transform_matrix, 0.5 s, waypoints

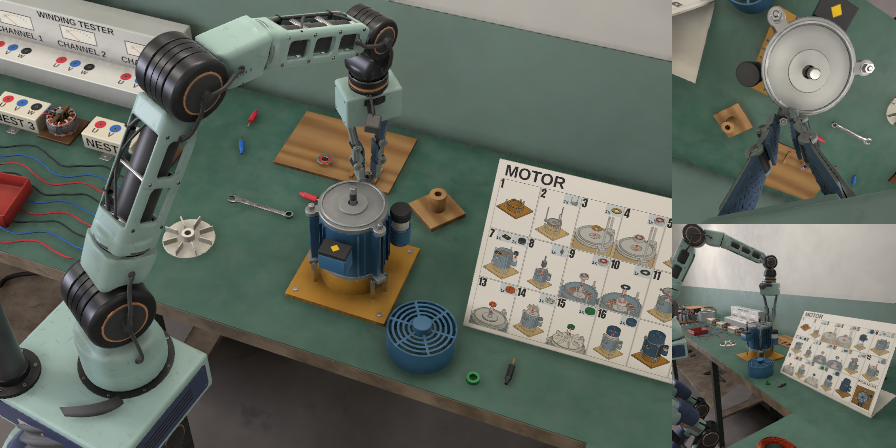R 513 -158 206, 0 0 -100, -76 65 0, 16. Camera -557 -752 1358, 58 36 -73, 51 -86 -2
matrix: -0.649 -0.761 -0.002 0.513 -0.761 0.649 0.000 -0.158 0.001 0.002 -1.000 0.206; gripper: 0.016

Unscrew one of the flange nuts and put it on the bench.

matrix: -0.748 -0.663 -0.001 0.514 -0.663 0.748 0.001 -0.158 0.000 0.001 -1.000 0.206; gripper: 0.000
